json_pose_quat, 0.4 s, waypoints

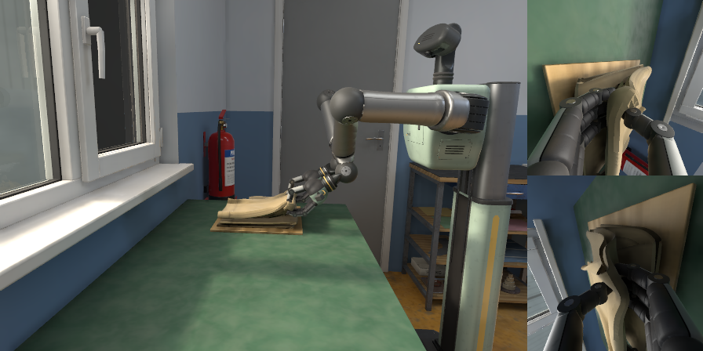R 569 -94 881, 82 0 -57, -57 0 -82, 4, tips 0 -8 141, 23 6 144, 0 14 146, -23 7 144. L 569 91 880, 82 0 -57, 57 -1 82, 6, tips 0 10 142, 23 -7 144, 0 -14 146, -23 -8 145. Base. Camera 562 1362 1227, 8 -98 -18, -100 -8 1
{"right": {"position": [0.569, -0.094, 0.881], "rotation": [0.327, -0.627, 0.627, -0.327], "gripper": 0.004, "thumb": [0.000, -0.008, 0.141], "index": [0.023, 0.006, 0.144], "middle": [0.000, 0.014, 0.146], "ring": [-0.023, 0.007, 0.144]}, "left": {"position": [0.569, 0.091, 0.880], "rotation": [0.326, 0.630, 0.624, 0.327], "gripper": 0.006, "thumb": [0.000, 0.010, 0.142], "index": [0.023, -0.007, 0.144], "middle": [0.000, -0.014, 0.146], "ring": [-0.023, -0.008, 0.145]}, "base": [0.000, 0.000, 0.000]}

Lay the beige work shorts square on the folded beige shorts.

{"right": {"position": [0.568, -0.094, 0.885], "rotation": [0.325, -0.627, 0.629, -0.323], "gripper": 0.030, "thumb": [0.000, -0.032, 0.144], "index": [0.023, 0.027, 0.146], "middle": [0.000, 0.032, 0.146], "ring": [-0.023, 0.028, 0.146]}, "left": {"position": [0.567, 0.092, 0.883], "rotation": [0.322, 0.632, 0.624, 0.326], "gripper": 0.030, "thumb": [0.000, 0.032, 0.145], "index": [0.023, -0.032, 0.146], "middle": [0.000, -0.032, 0.146], "ring": [-0.023, -0.029, 0.147]}}
